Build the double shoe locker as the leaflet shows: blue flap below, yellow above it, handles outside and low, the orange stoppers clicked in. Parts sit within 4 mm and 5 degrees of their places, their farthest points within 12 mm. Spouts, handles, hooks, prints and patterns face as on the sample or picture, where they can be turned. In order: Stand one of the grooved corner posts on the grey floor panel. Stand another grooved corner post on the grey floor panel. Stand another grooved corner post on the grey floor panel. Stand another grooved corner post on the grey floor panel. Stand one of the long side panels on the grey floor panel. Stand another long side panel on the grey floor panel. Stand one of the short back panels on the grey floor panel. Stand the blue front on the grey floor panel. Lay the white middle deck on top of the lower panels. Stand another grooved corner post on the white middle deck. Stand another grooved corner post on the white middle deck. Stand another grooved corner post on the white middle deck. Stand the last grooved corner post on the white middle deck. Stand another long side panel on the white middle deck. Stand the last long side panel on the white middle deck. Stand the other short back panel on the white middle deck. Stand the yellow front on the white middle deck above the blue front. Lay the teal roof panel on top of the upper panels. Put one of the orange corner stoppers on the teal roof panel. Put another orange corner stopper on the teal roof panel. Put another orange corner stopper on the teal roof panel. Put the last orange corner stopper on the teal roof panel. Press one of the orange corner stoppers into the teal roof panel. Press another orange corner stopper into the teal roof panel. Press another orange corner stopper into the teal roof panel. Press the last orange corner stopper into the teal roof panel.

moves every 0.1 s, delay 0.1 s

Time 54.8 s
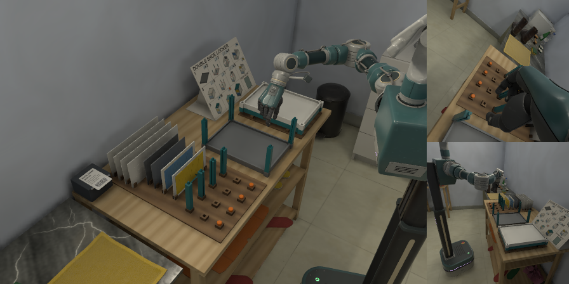C540 R555731558499600498446498416024t515520624i515574625m506543574r490540566l479539560e641687610

B544527547
B549531552
B551533556
B553534557
R502499498 B552533557
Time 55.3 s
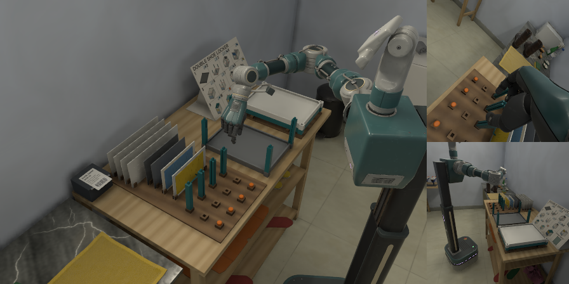C540 R518731530500600498460499408024t515520624i515574625m506543574r490540566l479539560e595687597

B550531554
B545529550
B540525543
B532520535
B524514526
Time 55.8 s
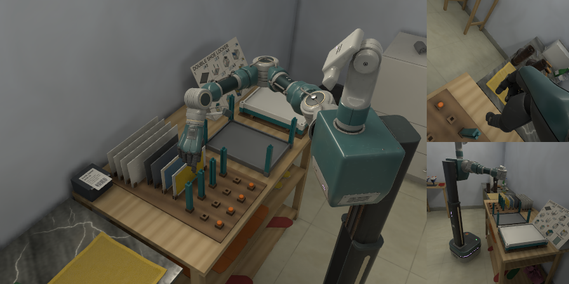C540 R485731493501600499478499402024t515520624i515574625m506543574r490540566l479539560e548686573

B514509516
hold
hold
hold
hold
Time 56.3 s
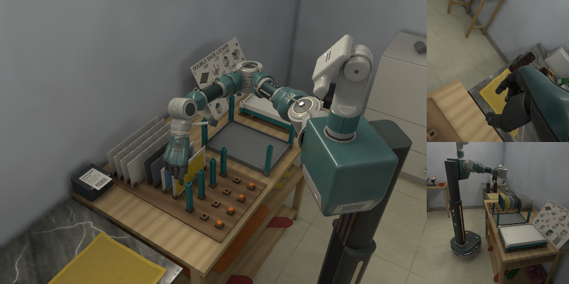C540 R477731482500600499483499401024t515520624i515574625m506544574r490540566l479539560e536686565

hold
hold
hold
hold
hold
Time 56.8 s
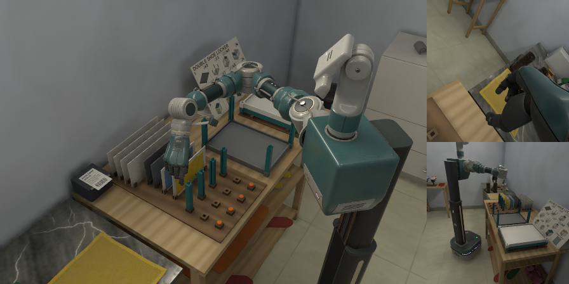C540 R477731482501600499483499401024t515520624i515574625m506544574r490540566l479539560e536687565

hold
hold
R501503499e500502500
R501509499e501510500
R501517499e501516500
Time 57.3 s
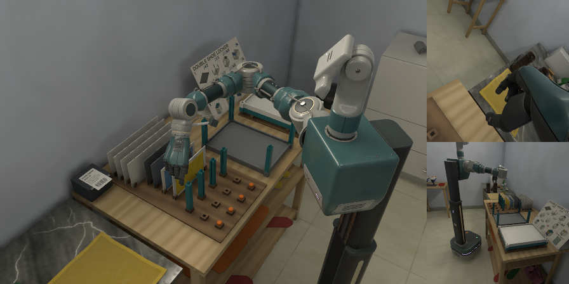C540 R477731482501600499483499401024t515520624i515574625m506543574r490540566l479539560e536687565

R502522499e501518501
R502524499e501521501
R501523499e501523501
R501523499e501524500
R501519499e501521500
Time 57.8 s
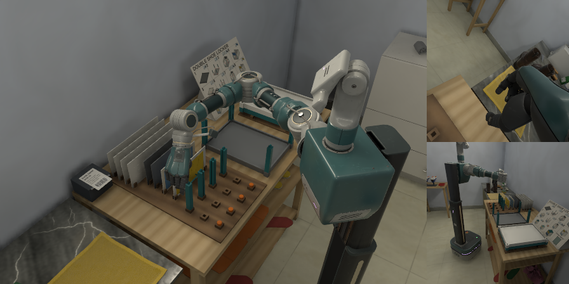C540 R477744482501600499483499401024t515520624i515574625m506544574r490540566l479539560e536697565

R502517499e501518501
R502514499e500518501
R501510499e501516501
R501503499
hold
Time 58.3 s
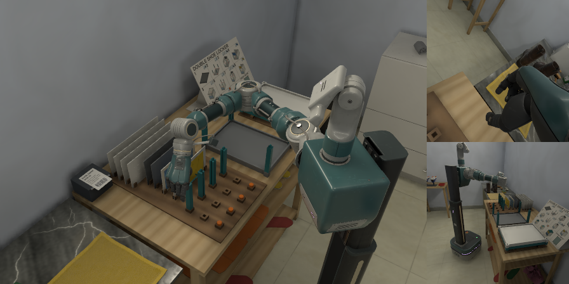C540 R477751482500600498483499401024t515520624i515574625m506543574r490540566l479539560e536707565

hold
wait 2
Rt500499500i500501500m500500501
Rt500492501i501510502m500500513
Rt500480501i502518502m499516537
Rt500472499i506526499m499540547
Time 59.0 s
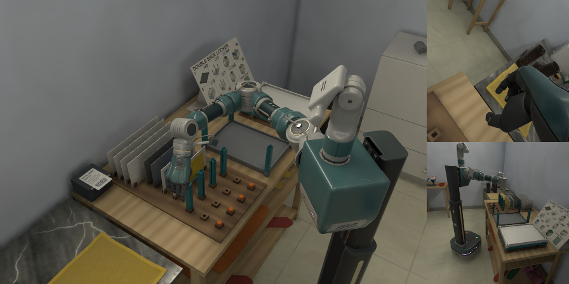C540 R477751482501600499483499401026t515518625i516577626m506543577r490540566l479539560e536707565

Rt500475498i506519498m500555536
Ri506514497m502549515
hold
Rm501512500
hold
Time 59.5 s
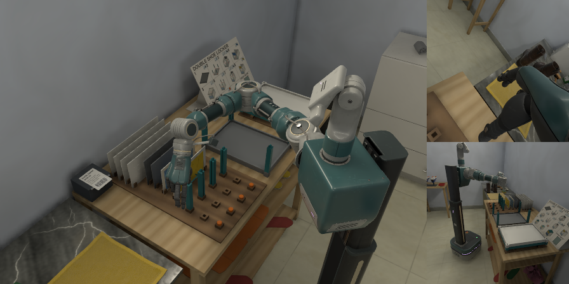C540 R477751482501600499483499401096t515488623i523605625m506602625r490540566l479539560e536707565

hold
hold
R497500506500504500500t500508502i500495501m500498500
R492501514500508500500t500514502i500489501m500492500
R487502523500513500500t500517502i500485501m500488500
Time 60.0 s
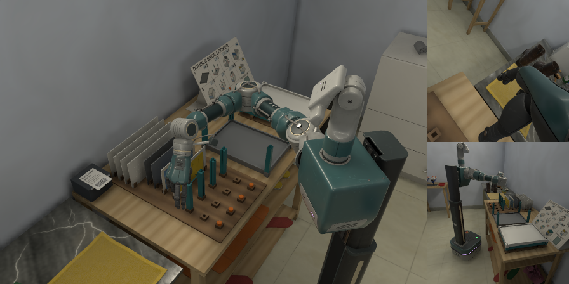C540 R477751483501600499482499402096t515489623i524605625m507606626r490540566l479539560e536707565

R485502528501516500500t500512500i500488500m500489500
R482503532501518500500t500510500i500489500m500488500
R481503534500519500500t500510500i500488500m500488500
R480503535500520500500t500513500i500488500m500488500
R480502536501520500500t500511500i500488500m500488500
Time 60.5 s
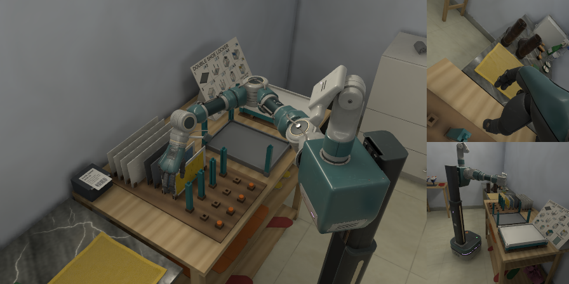C540 R468753498501600499455499411062t515509625i524584626m507588626r490540566l479539560e543703569

R480503535501520500500t500509500i500495500m500488500
R480503535501520500500t500502500i500495500m500495500
R480503535501519500500t500503500m500494500
R480503535501519500500t501508498i500494499m500496499r500500499l500500499
R480503535500520500500t500502500i500499500m500497500r500500501l501500500
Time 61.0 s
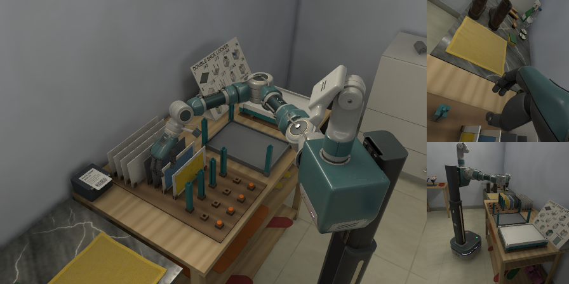C540 R457755517502600499427500432038t515521625i524573626m506574626r490540566l479539560e547701570

R480503535500520500500
R480503535501520500500r500500501
R480503534501520500500
R480503535501520500500
R480502535501519500500
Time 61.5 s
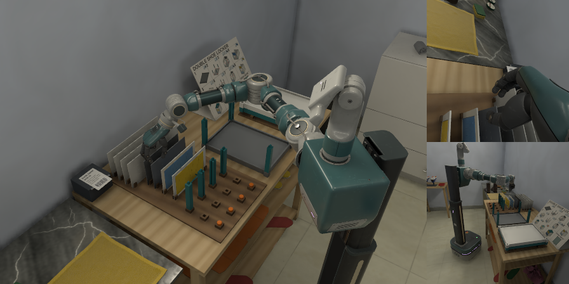C540 R446757535502600498408501461034t515523625i524571625m506571626r490540566l479539560e546702570

R480502535501519500500
R480502535501520500500e488503495
R480502535501520500500
R480502535501520500500
R480503535501520500500
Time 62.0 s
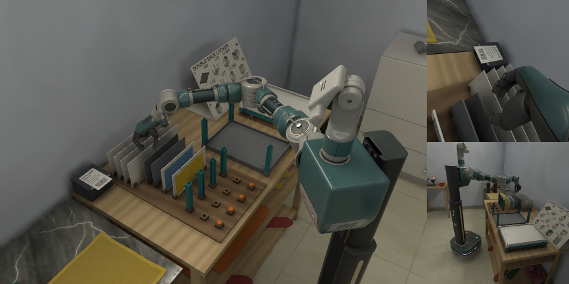C540 R435758554503600498400503495034t515523625i524571625m506571626r490540566l479539560e540704568

R480503535501520500500
R480502535501519500500
R480502535501519500500
R480502534501519500500
R481503533501519500500
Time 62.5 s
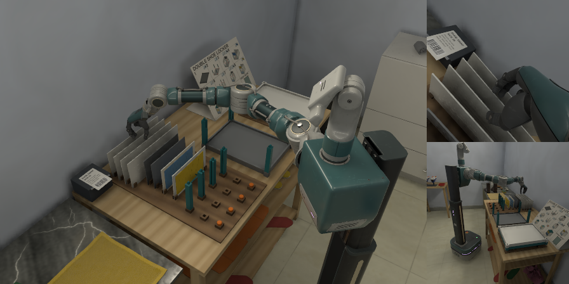C540 R424760573503600498405504530034t515523625i524571625m506571626r490540566l479539560e529708561

R483502529502517500500
R487502524502514501500
R492504515501509501500
R497506509501505500500
R500505503501503500500
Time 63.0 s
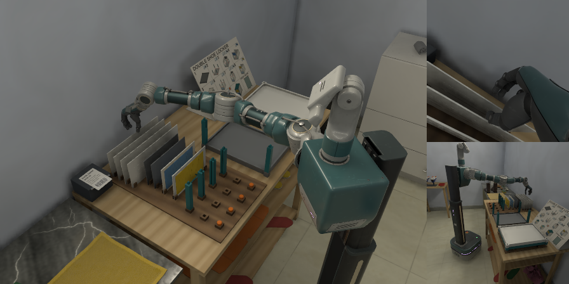C540 R415763587503600498416504554034t515523625i524571625m506571626r490540566l479539560e515709550

hold
hold
hold
hold
hold
